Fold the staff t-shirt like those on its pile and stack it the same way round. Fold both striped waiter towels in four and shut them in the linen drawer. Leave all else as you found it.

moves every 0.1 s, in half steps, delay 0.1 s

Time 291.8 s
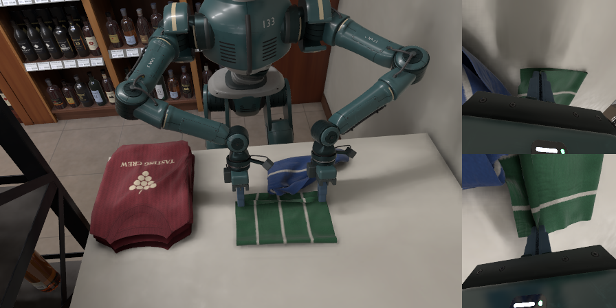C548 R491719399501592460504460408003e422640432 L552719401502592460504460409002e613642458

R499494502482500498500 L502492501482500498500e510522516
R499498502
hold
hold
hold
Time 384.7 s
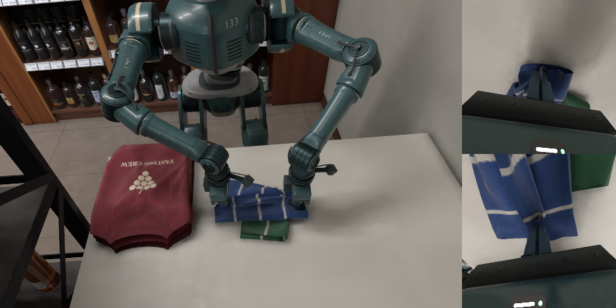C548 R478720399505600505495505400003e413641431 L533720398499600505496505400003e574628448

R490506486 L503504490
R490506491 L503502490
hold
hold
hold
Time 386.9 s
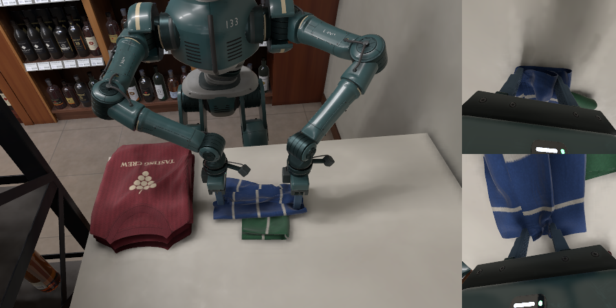C548 R476721407504600497495498400042e408639431 L534720405501600498496498400062e580628452

R500502500
R500502500500500500497
hold
hold
hold
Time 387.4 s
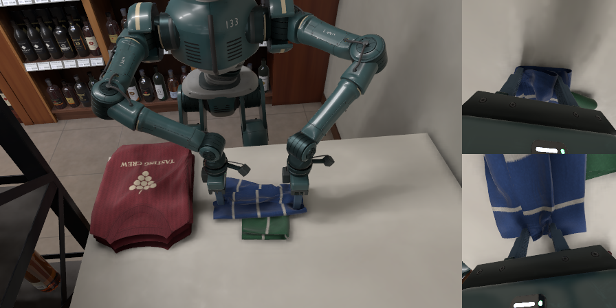C548 R476721407504600497495497400042e408638431 L534720405501600498496498400062e580628452

R501488498503500499500 L498488499
R503474499504500499500 L498476499501500503500
R503466497504500499503 L499468497
R503468497504500499500 L499470497502500501500
R501482498 L499482497
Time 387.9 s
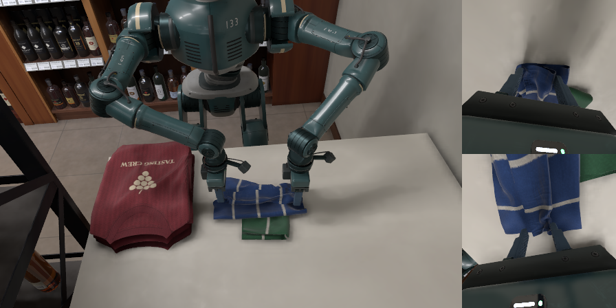C548 R477714407505600500495501400045e407636431 L533714404500600500496500400063e581626453

L500494500
hold
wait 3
R503498499500500500492 L499498496500500500492
R504496495 L496496492
R507494492498500499492 L495494490502500501492
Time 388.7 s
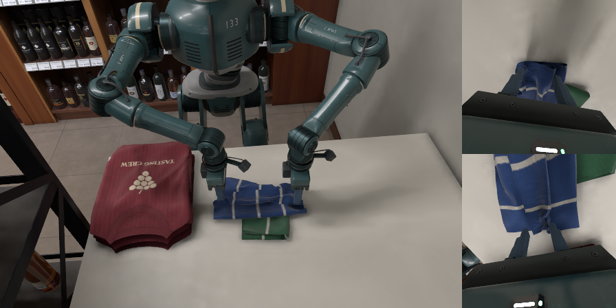C548 R477714406505600501495501400037e407636431 L533713404500600500496500400055e580625452

R507492492498500499492 L493492487502500501492
R506492494 L493492489500502500492
R504496495 L496496492500502500492
R503498497 L499498496500500500493
hold
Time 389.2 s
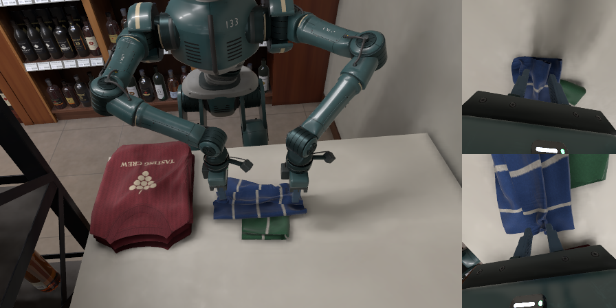C548 R479712405505600500495500400029e409635431 L532712401500600500495500400036e579625451

hold
hold
R501504498500500500513 L500502500500500500516
R502506494499498502500 L500506500500498500500
R504508493499498504500 L500510500
R507510492499498504500 L502512501500496500500
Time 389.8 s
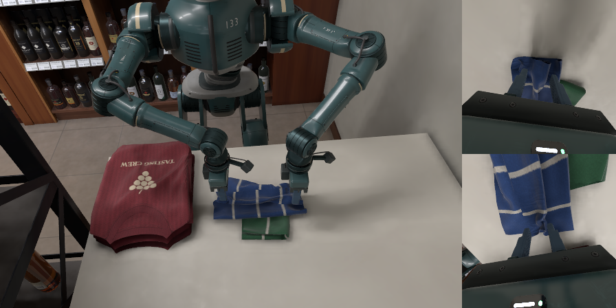C548 R479713404504600500496500400042e410635430 L531713401500600500496500400052e579626451

R507512492501496504500 L502512501
R507510490501496504500 L503510499498496499500
R507508492501498504500 L503508499
R504506495 L500506500
R501504498499498502500 L499504502
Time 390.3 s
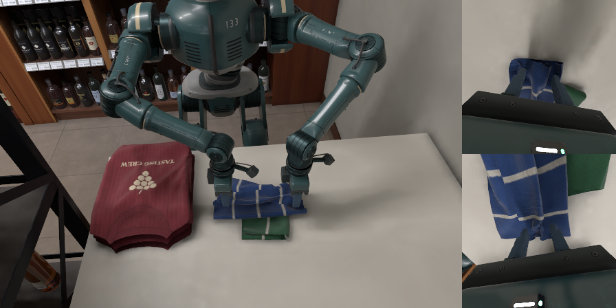C548 R481715402500600500498500400042e415637430 L532715401500600500499500400052e579627451

hold
hold
hold
R501510498 L501512498
R503530499501502498500 L501532498502498501500
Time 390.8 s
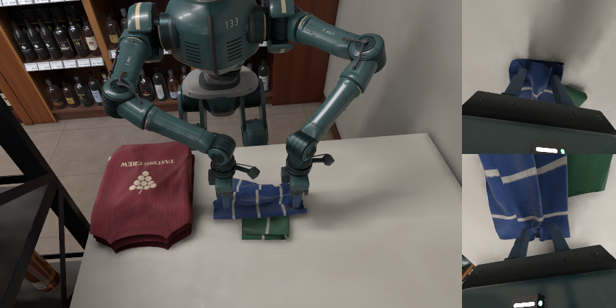C548 R481716401500600500499500400042e416638430 L532716401500600499499499400052e578628451

R502536501 L500538500
R500524500 L500524500
R500510500 L500510500
R500510500
hold
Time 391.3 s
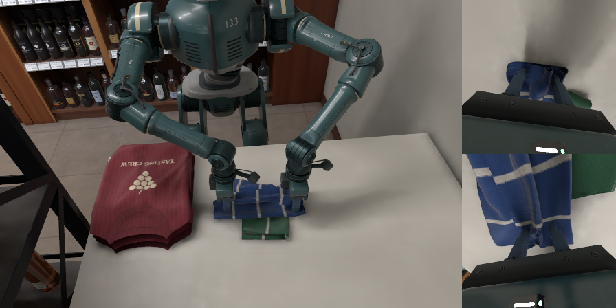C548 R481721401501600500498500400042e417641430 L532721401500600500499500400052e577630450

R500508500
L502508501
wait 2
R499508502500500500540 L501508503500500500540
R501508503500500500540 L501508503500500500540
R499508504500500500540 L500508506501500498540
R499508508502500501532 L501508509503500499532
R499508510 L501508511
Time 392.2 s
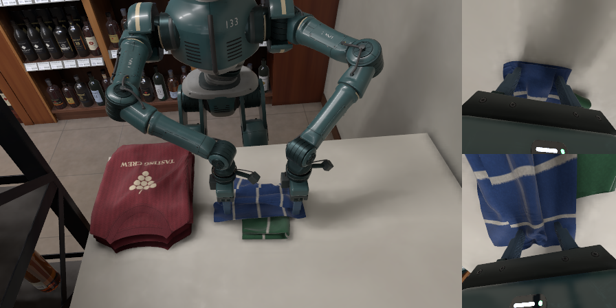C548 R481721402501600500498500400069e416641430 L532721402500600501500501400079e577630450

R499508510 L501508509
R496508505 L501508509
R496508505 L501508509
R498508508 L501508509
R498508508 L502508507
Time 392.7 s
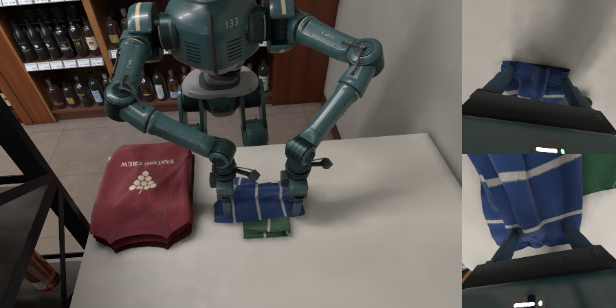C548 R481721404501600500498500400087e416640430 L532721404500600501500501400097e578630450

hold
L501508504
hold
hold
hold
R495490503503500503500 L503494503501502498500
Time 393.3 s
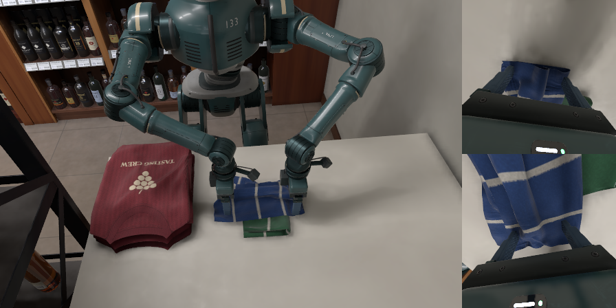C548 R481721404501600500499500400087e415640430 L532721404500600501500501400097e578630450

R495476503505498504500 L505482506
R498478499 L501482503
L500490500500500500500
R500498500
hold
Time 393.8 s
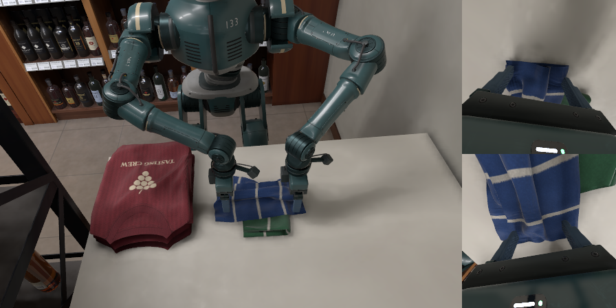C548 R481718405499600502499502400088e415638430 L532718405501600502499502400098e579628451

R500500500500500500492 L500500500500500500492
R496498501
R493498502500502500492 L501500503
R490496505498502499500 L500500506500500500492
R487494507498500499492 L502498507
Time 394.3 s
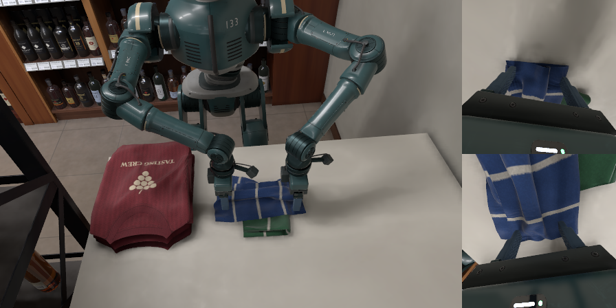C548 R479717405499600502499502400075e414638430 L532718405501600502499502400082e580628451

R488494505 L503498505501500503492
R492496504500500500497 L501500504
L499502502500500500492
L499500502
L500500500500500500496
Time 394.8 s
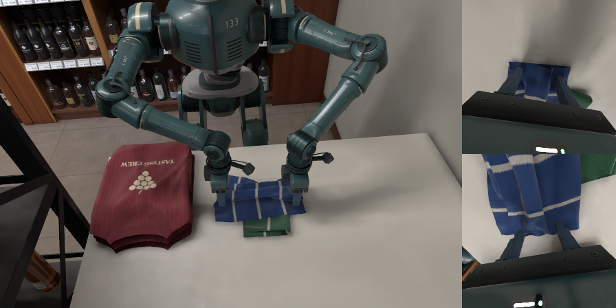C548 R477716406500600501499501400064e411637430 L532718406500600502499502400062e580628452

hold
R500504500 L500502500
R499522502501500498500 L499514502
R499538502 L501526503
R500532500 L502524501
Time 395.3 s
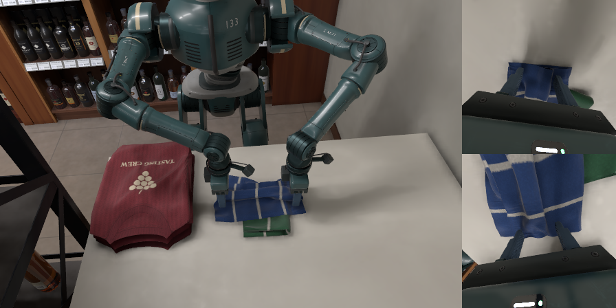C548 R477720406500600502499502400064e411639430 L533721406500600502499502400062e580630452

R500518500498500499500 L500514500
hold
hold
R500510500
R500508500
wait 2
R499508502502500501524 L500510500502500501540
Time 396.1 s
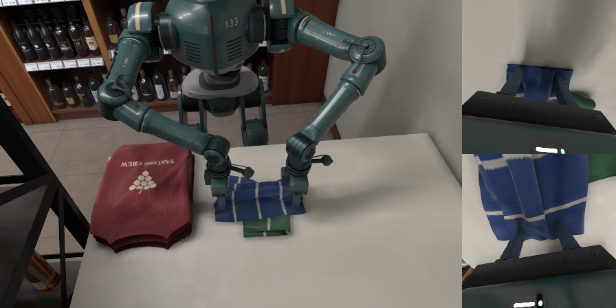C548 R477721406501600500499500400064e412640431 L533721406500600501499501400061e580630452

L501510498502500501540
R499508504 L502510494502500501539
L502510492
R499508502 L502510492
R499508504 L502510492
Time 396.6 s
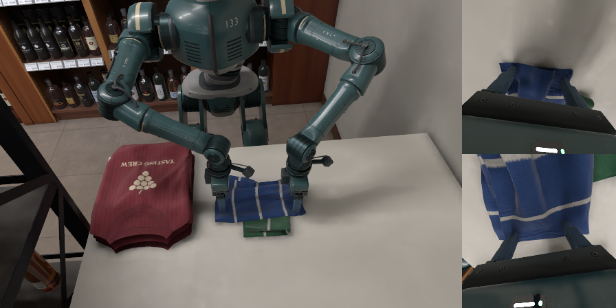C548 R478721407500600500499500400087e411640431 L533721405499600501499501400098e579630451

R498508506 L501510492501500498500
R498508506 L502510492
R498508506 L502510492
L502510492
L503510497500500500500
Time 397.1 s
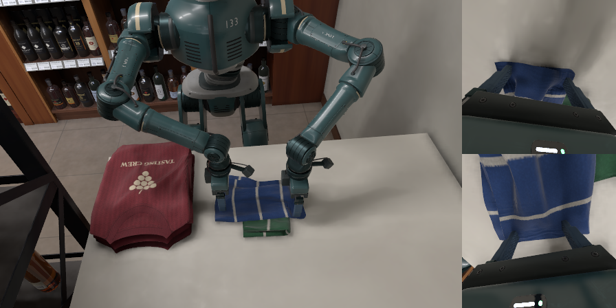C548 R478721408501600500499500400087e411639431 L532721403500600501499501400105e578630450

L503510499
hold
hold
R497490503502498501492 L502494501500500500492
R494470505 L502478501
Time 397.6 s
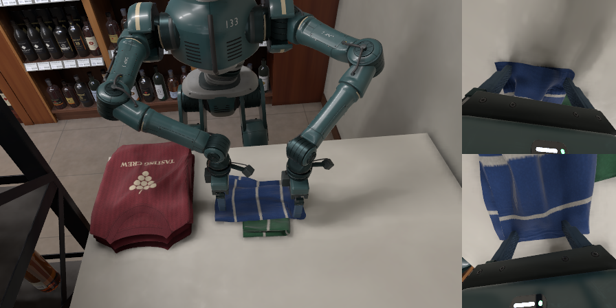C548 R477720408500600501499501400082e411639431 L533720403500600501499501400101e579630451

R491440501500498500492 L500454500498502499492
R487424502 L497438501498504499492
R479430506500498500492 L489448501498512499492
R469444511 L481466500500522500492
R460452513501496503494 L474478502500528500492
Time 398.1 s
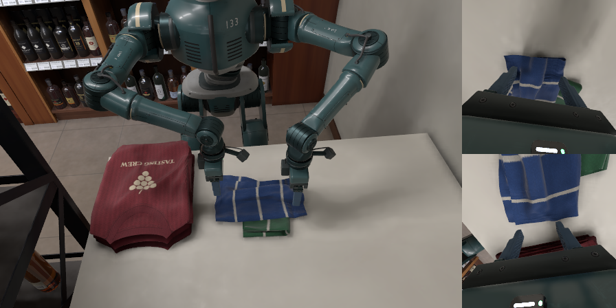C548 R473704409500600500501500400066e403630431 L531708403500600500490500401081e580625452

R458454514 L468480502500532500492
R455454515500498500500 L468482502500532500492
R453454516 L470482503500532500492
R455454517500498500500 L467484504500532500492
R455456517 L467484504500532500492
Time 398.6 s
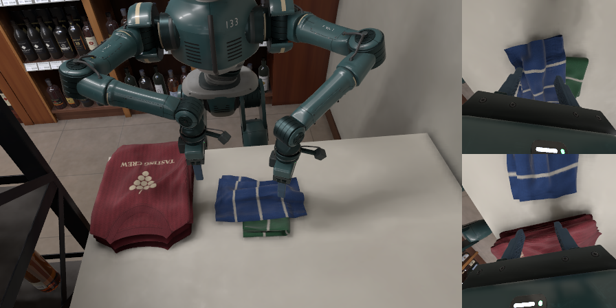C548 R460691414500600500503500400060e390622436 L522703404500600500461500408061e576623450

R453462516502498501500 L466488502500534500492e477488486
R451468516 L462492501500532500492
R449474515 L460498500500532500492
R449480515e453488529 L458502501500532500492
R449484515e457486530 L458504501500532500492
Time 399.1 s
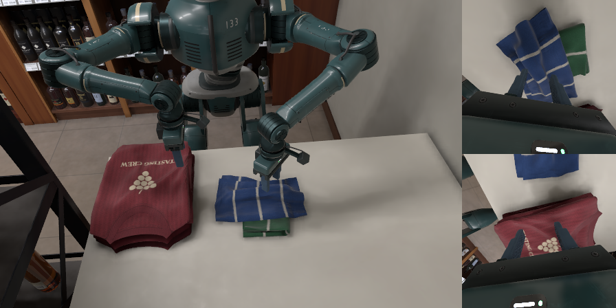C548 R447682418500600501504501400060e377618443 L512701404500600500434500425041e570621446

R448486517 L456506501500532500495
R446486517 L456506501500532500500
R446486517 L454506500500532500500
R446486517 L454506500500532500500
R448486517 L456506501500532500500
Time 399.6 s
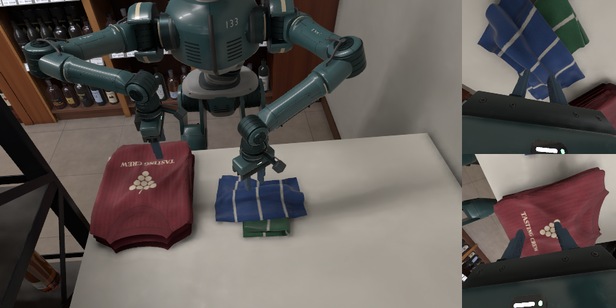C548 R431678423500600501504501400060e364618453 L498703405500600500413501451036e560623441

R449486515 L456506501500532500500
R451486516 L456506501500532500500
R451488516 L456510501500532500500
R454490519 L454518500498532499500
R462494521 L447532502499530497500
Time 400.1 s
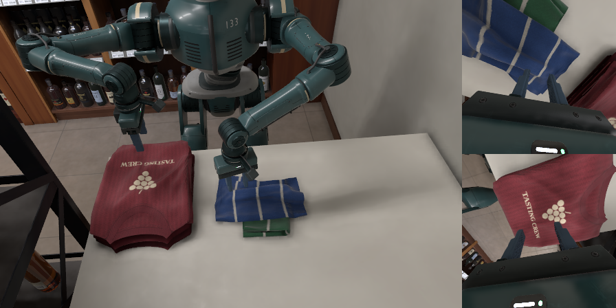C548 R419675427500600501504501400060e354620464 L487706405501600500403501476036e550626437

R470498522 L443544501501530496500
R477500518 L451542501501524496500
R483500514 L466530500499518497500
R491500508 L484516499
L494506500500504500500
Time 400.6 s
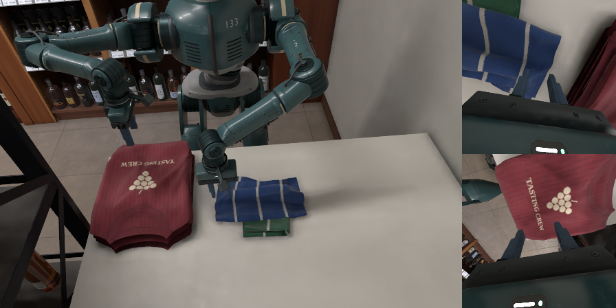C548 R413674432500600500504500400060e350621471 L476714405504600500400504495036e538632435

hold
hold
L500502500
L500514500
L501530503500502500500
L501536503502504501500
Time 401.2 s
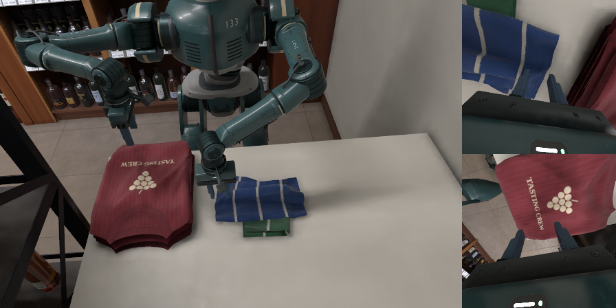C548 R413674432500600501504501400060e350621471 L476718405504600500400504497036e538634435

L499534502502504501500
L499524502500504500500
L502516501
L501514503
L501510503
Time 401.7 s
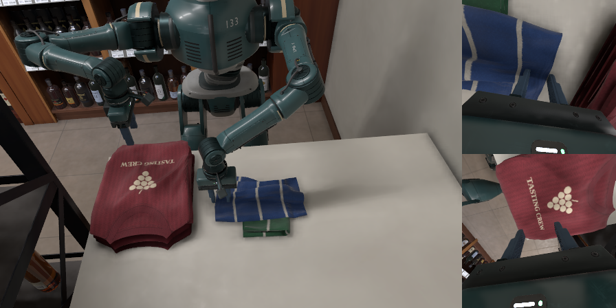C548 R414674432500600501504501400060e350621471 L476721405503600500400503499035e537637435

hold
L501508503
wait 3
L501508503503500499497
hold
L501508503501500498497
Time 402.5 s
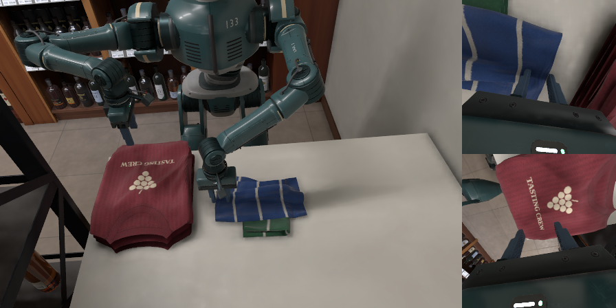C548 R413674432500600501504501400060e350621471 L476721405503600500400503499033e537637435

hold
L502506501501500498497
hold
R500500500 L504508501503500499497
hold
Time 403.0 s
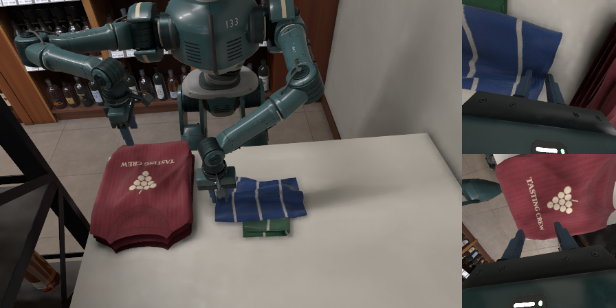C548 R413674432500600501504501400060e350621471 L476721405503600500400503499026e537637435

L504508501500498500497
hold
L504506501501500498497
hold
L502508501503500499497
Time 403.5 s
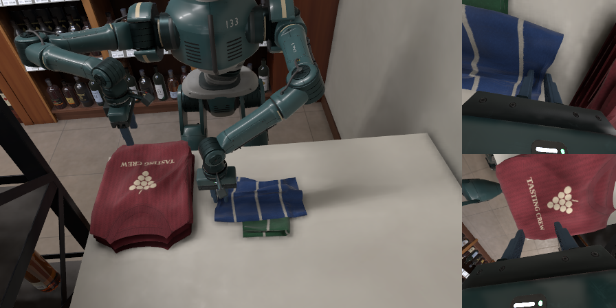C548 R413674432500600501504501400060e350621471 L476721405503600500400503499019e537636435

hold
L504508501500500500497
hold
L504508501501498498497
hold
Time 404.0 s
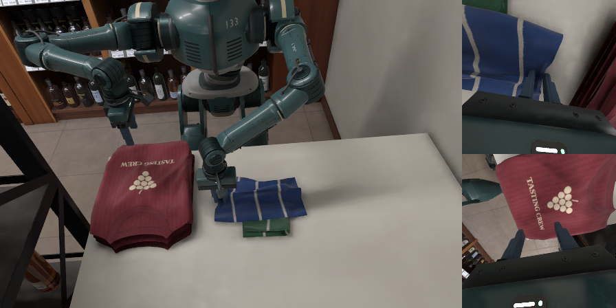C548 R413674432500600501504501400060e350621471 L476721405503600500400503499016e537636435

L502508501503500499497
hold
L504508501501500498497
hold
L504506501500500500497
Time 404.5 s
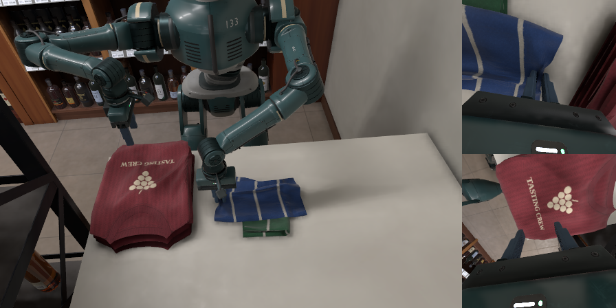C548 R413674432500600501504501400060e350621471 L476721405503600500400503499009e537637435

hold
L504508501501500498497
hold
hold
L504508501502498501500
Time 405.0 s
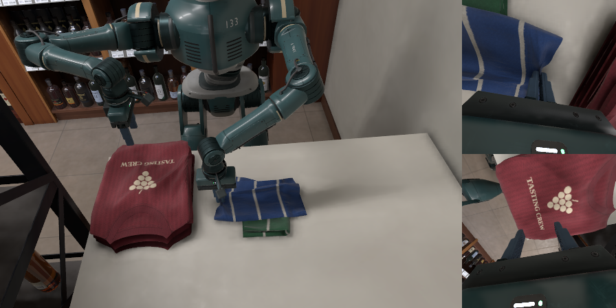C548 R413674432500600501504501400060e350621471 L476721405503600500400503499004e537636435

hold
hold
L504508501501500498500
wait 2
L504508501501500498497
hold
